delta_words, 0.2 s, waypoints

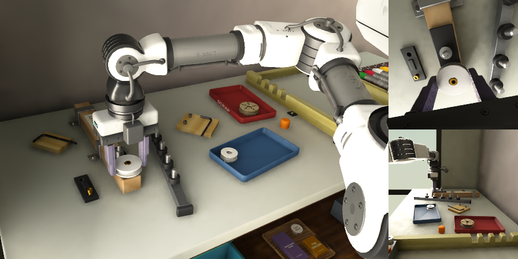R -104 447 583, -1 100 2, 86 -1 51, 55. Camera 505, 3 52 85, 100 -6 0

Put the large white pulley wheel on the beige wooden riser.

R right 0 tipaway 0 open 11
